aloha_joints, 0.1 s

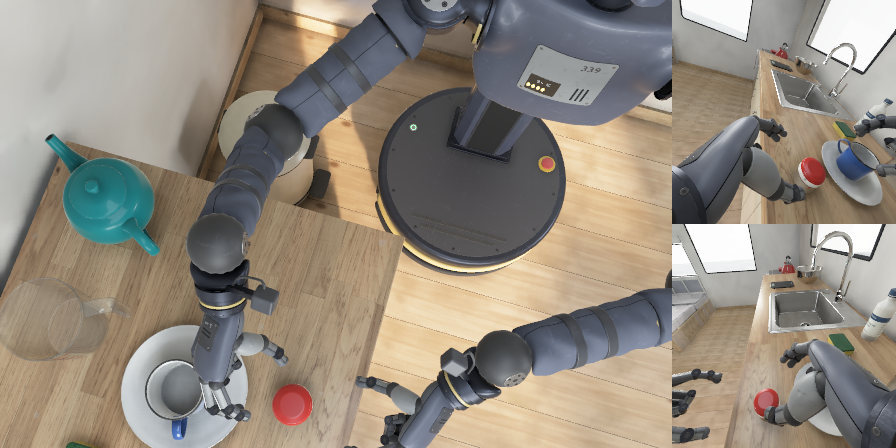R joints 66 37 -17 78 53 -84 46, 698 -312 1085, 23 58 -78, 93 -37 0, 70, tips 15 4 124, 24 89 125, 6 90 125, -10 40 66, -22 39 59. L joints 86 7 -81 67 54 -37 102, 702 -167 1031, 12 -83 -54, -99 -14 0, 80, tips 15 1 125, 24 -94 126, 7 -94 126, -10 -40 66, -22 -39 60. Torso joints 612. Camera 672 -219 1990, -23 -6 -97, -28 96 1
[1.502, 0.116, -1.416, 1.161, 0.935, -0.639, 1.773, 0.83, 0.015, 0.001, 0.125, 0.024, -0.094, 0.126, 0.007, -0.094, 0.126, -0.010, -0.040, 0.066, -0.022, -0.039, 0.060, 1.146, 0.639, -0.303, 1.358, 0.921, -1.468, 0.809, 0.73, 0.015, 0.004, 0.124, 0.024, 0.089, 0.125, 0.006, 0.090, 0.125, -0.010, 0.040, 0.066, -0.022, 0.039, 0.059, 0.612]

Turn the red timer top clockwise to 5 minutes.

done
